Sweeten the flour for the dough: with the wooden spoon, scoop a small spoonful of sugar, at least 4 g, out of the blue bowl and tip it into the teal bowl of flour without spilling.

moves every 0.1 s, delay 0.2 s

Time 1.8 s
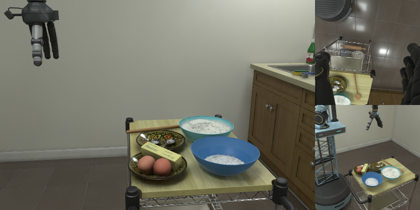C517 R400531503500600500481500598152t500408676i530590678m500590678r470590678e385389414

hold
Ri500503499r500503499
Ri500513494r500513494
Ri500520490r500520490
Ri500528483r500528483
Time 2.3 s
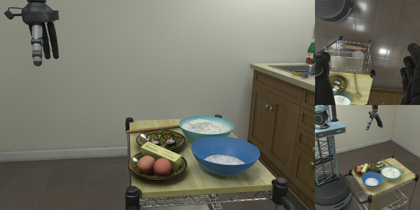C517 R400531503500600500481500598152t500408676i530592678m500590678r470592678e385389414

Ri500522485r500522485
Ri500512491r500512491
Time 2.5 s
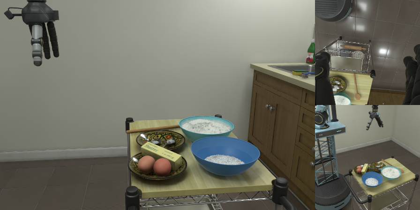C517 R400531503500600500481500598152t500408676i530605671m500590678r470605671e385389414

Ri500506494r500506494
hold
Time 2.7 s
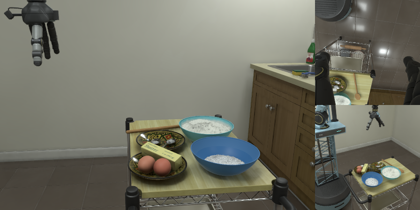C517 R400531503500600500481500598152t500407676i530620661m500590678r470620661e385389414

hold
R504501500t500504500m500497500
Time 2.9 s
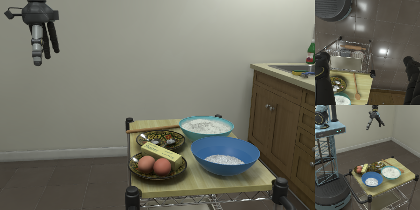C517 R400531503500600500481500598152t500407676i530621660m500590678r470621660e385389414

R510504500t500507500m500493500
R522509501500499499500t500510500m500490500
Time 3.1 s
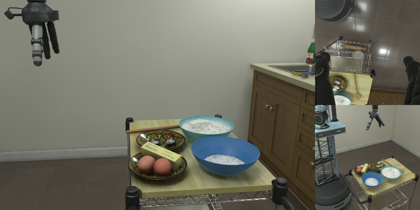C517 R400531503500600500481500598152t500407676i530619662m500590678r470619662e385389414

R535514501t500510500m500490500
R545517502500499499500t500510499m500490499
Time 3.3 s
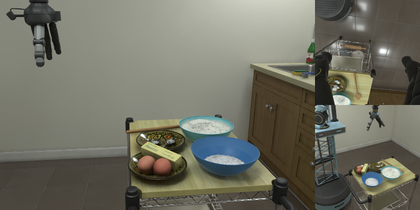C517 R402532503500600500481500598149t500413676i530619662m500585679r470619662e386390414

R551520501501499499500t500508499m500490499
R553521502501498498500t500507500m500489500
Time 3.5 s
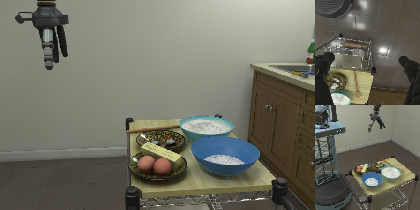C517 R411536504501600500480500598136t500419676i530619662m500578679r470619662e389391416

R553522502t500506500m500489500
R553521502501499498500t500507500m500489500
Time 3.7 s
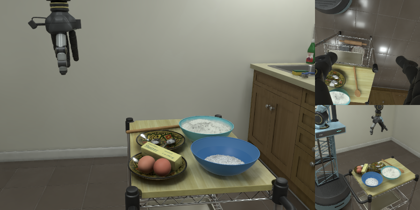C517 R421540504502600501479500598124t500424676i530619662m500571678r470619662e394394419

R554521502501499497500t500507500m500489500
R554521502501498497500t500508500m500489500
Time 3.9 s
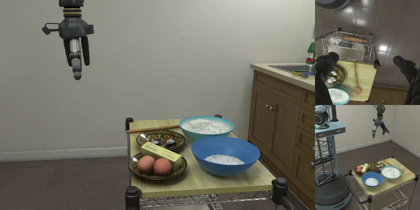C517 R432544505502600500478500598114t500427676i530619662m500565678r470619662e400398422

R553522502t500508499m500488500
R554522502501499498500t500509500m500488498
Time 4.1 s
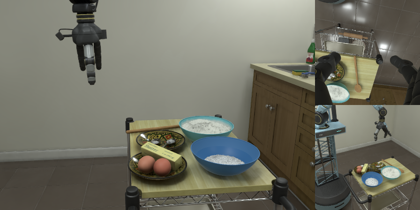C517 R443549505504600501477500597104t500431676i530619662m500558678r470619662e406401424

R554521501501499498500t500509500m500488492
R553521502501498498500t500509500m500489487
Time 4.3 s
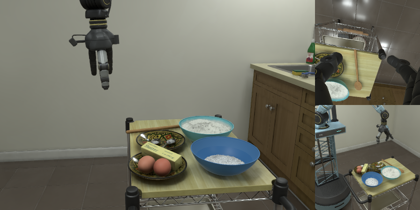C517 R454553505505600501476500597092t500436676i530619662m500551678r470619662e412406426

R553521502501498497500t500509500m500490485
R553522502t500509500m500490490
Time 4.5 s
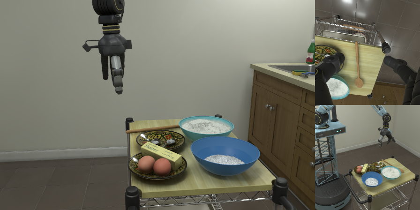C517 R465558506506600502475500597079t500440676i530619662m500542673r470619662e418411428

R552522502501499498500t500510496m500490494
R550525502501499498500t500511491m500489498
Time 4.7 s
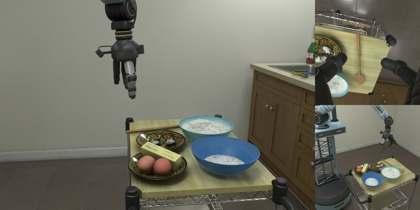C517 R476562506507600502474500596067t500445676i530619662m500536663r470619662e425416429

R547529502501499497500t500511486m500494499e523531510
R539534502t500511485m500495500e521533511
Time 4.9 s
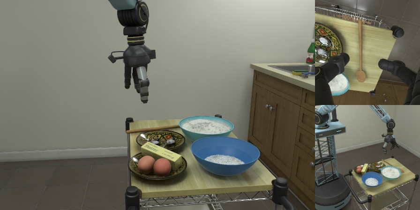C517 R487567507508600502473500596055t500451674i530619662m500530660r470619662e431422431

R532538502501499498500t500510489m500498500e520534511
R526542500t500509494
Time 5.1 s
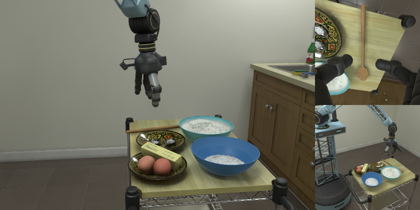C517 R497573507510600502472500596043t500459666i530619662m500525660r470619662e436429432

R519543500501499498500t500507499
R512536501t500506501
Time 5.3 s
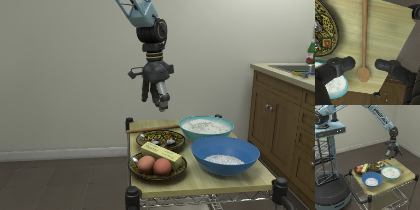C517 R503581507510599503472500596035t500466658i530619662m500524660r470619662e441436435

R506525501t500505501
R503513501i500505496m500498499r500505496
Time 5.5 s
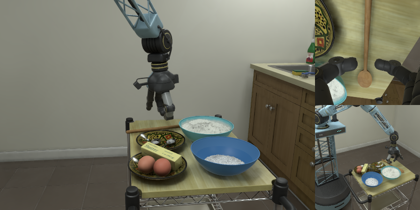C517 R507590507511599503471500596031t500470657i530619662m500524660r470619662e445444436

Rt500505498i500502498m500494497r500502498
R499501500t500499500i500505495m500500501r500505495
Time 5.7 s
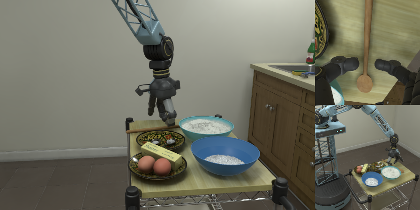C517 R508594508511599503471500596028t500472658i530619662m500524660r470619662e446448438

Rt500501500i500505496m500502501r500505496
Rt500499501i500505496r500505496
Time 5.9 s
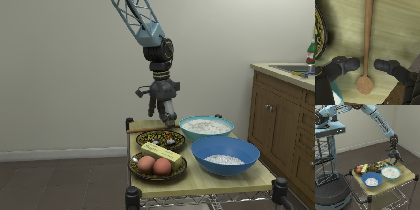C517 R508595508511599503471500596023t500474657i530620662m500521658r470620662e447449438

R499501500i500505496r500505496
R499503499501500500500i500504496r500504496
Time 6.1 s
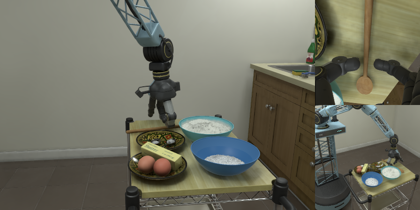C517 R508595508512599503471500596026t500474658i530620661m500523660r470620661e446449438

R499505499i500502498r500502498
R500505498501500500500i500502498r500502498
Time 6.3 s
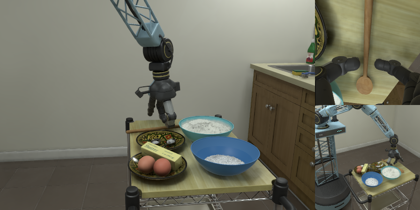C517 R508595508512599504471500596027t500474658i530623658m500524660r470623658e446449438

R499505499501500500500i500503497r500503497
R499505500
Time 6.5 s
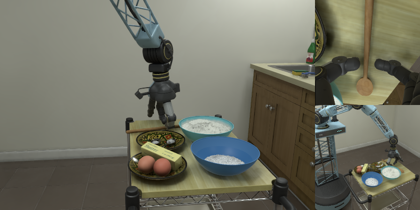C517 R508597507511599504471499596027t500474658i530622659m500524660r470622659e447449438

R500505500
R501505500
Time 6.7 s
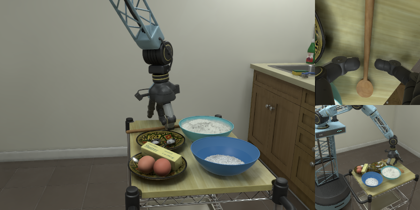C517 R507598507511599505471499596027t500474658i530622659m500524660r470622659e447450438

R500506500i500504496r500504496
R500506500
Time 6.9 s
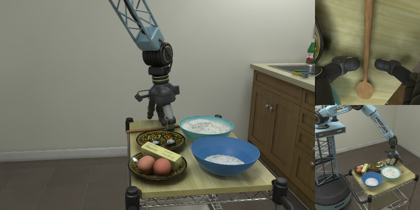C517 R508599507511599505471499596027t500474658i530622659m500524660r470622659e447450438

R500499500i500503497
Rt500500501
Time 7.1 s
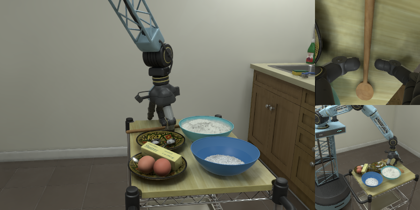C517 R508600507512599505471498596027t500474657i530622659m500524660r470622659e448451438

hold
Ri500503497
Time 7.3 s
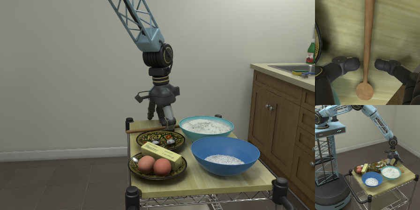C517 R508599507511599505471498596027t500474658i530622659m500524660r470622659e448451438

hold
hold
R500502500i500499501
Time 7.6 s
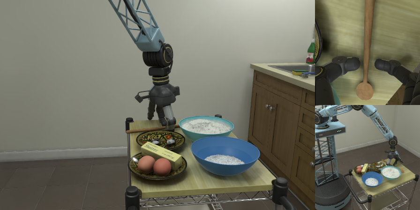C517 R508599507511599505471498596027t500474658i530621660m500524660r470622659e448451438

hold
R500503499i500500499
hold
Ri500501499
R499502500i500505495
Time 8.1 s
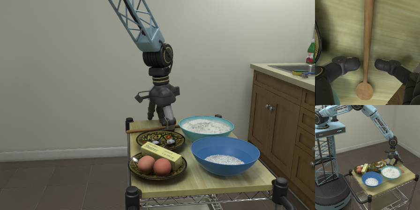C517 R508600507511599505471498596027t500474658i530621660m500524660r470622659e448451438

Rt500501500m500499500r500503498
Rt500504500i500504496m500495500
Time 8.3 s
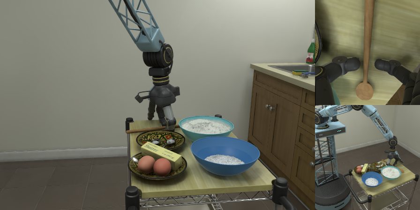C517 R508600507511599506471498596027t500474658i530621660m500524660r470622659e448451438

hold
Rm500495500
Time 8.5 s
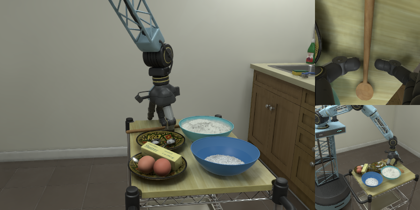C517 R508600507511599505471498596026t500474657i530621660m500523660r470623658e448451438

R500502499t500503500m500495500
Rm500496500
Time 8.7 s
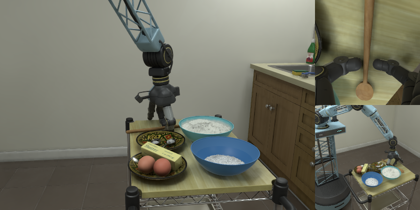C517 R508600507511599506471498596020t500477657i530621660m500520660r470624657e448451438

Rt500503501m500496501
Rt500503501i500503497m500496501
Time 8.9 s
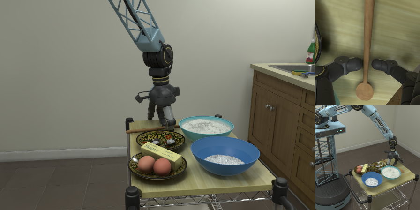C517 R508600507511599506471498596016t500478657i530621660m500517660r470624657e448451438

Rt500504501m500495501
R500502500t500504500m500495500
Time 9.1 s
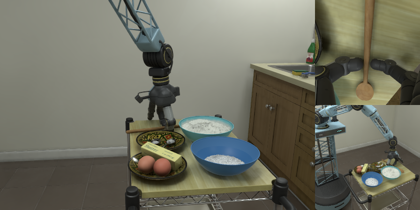C517 R508600507511599506471498596012t500480657i530621660m500515660r470625657e448451438

Rt500499500m500499500
Rt500503498i500502498m500493496r500497503
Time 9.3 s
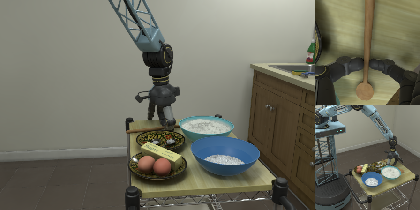C517 R508600507511599505471498596008t500482658i530621660m500513660r470625657e448451438

Rt500508495i500498501m500485491r500493506
Rt500512493i500494505m500480487r500493506
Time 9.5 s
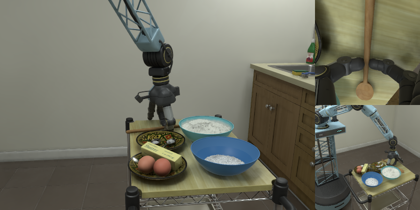C517 R508600507511599505471498596007t500482658i530621660m500512660r470625657e448451438

Ri500492507r500492506
Rt500513493i500491507m500482489r500492506
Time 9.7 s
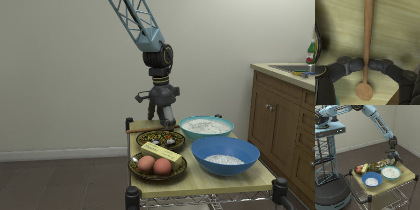C517 R508600508511599506471498596004t500482657i530620661m500510659r470621661e448451438

Ri500490507r500492506
Rt500513493r500492505
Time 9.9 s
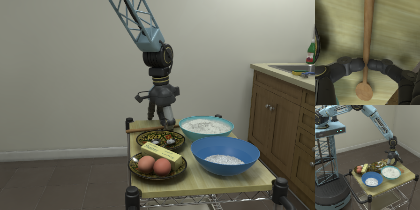C517 R507600508511599506471497596004t500483657i530619662m500509658r470616664e448451438

Ri500492506m500481489r500492505
Ri500507494r500508494
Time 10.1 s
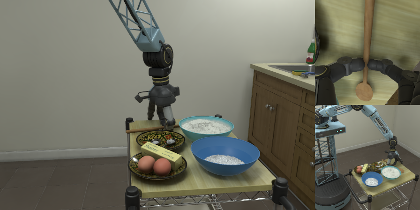C517 R507600508511599507471497596003t500483657i530619662m500510659r470611667e448451438

Ri500509492r500512491
Ri500511490r500512491
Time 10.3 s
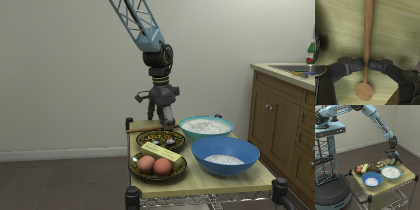C517 R507600508511599507471497596003t500483657i530618662m500510659r470609669e448451438

Ri500506494r500511491
Ri500501499r500508493
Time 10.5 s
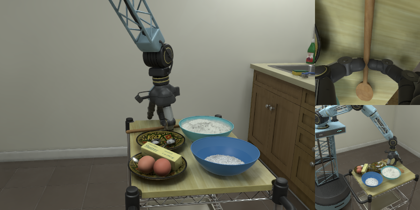C517 R508600508511599506471497596003t500483657i530625657m500510659r470617663e448451438

Ri500498502
Ri500497503r500502498
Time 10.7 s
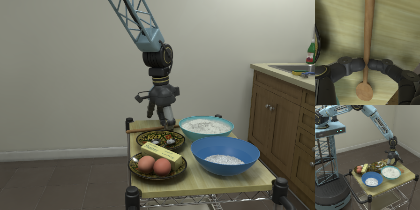C517 R508600508511599505471498596003t500483657i530628653m500510659r470623658e448451438

hold
hold
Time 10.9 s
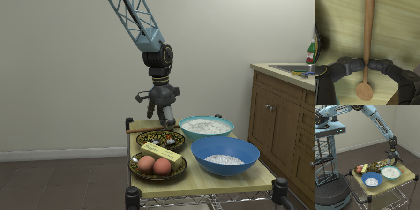C517 R508600508512599505471498596003t500483657i530627655m500510659r470626655e448451438

hold
R500496499
R500488499500500501500
R500473499500500503500
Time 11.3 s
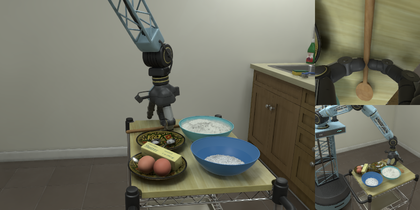C517 R508600508512599505471498596003t500483657i530626656m500510659r470626655e448451438

R501460499499500505500
R502451499497500508500
